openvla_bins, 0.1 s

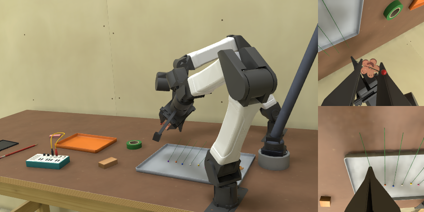R 85 91 1325, -4 100 -5, 96 3 -28, 0. L 23 68 1180, -14 35 93, -73 -67 14, 27. Camera 483, -5 -97 -24

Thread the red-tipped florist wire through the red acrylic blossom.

121 134 123 128 127 128 0 122 137 120 120 127 107 89
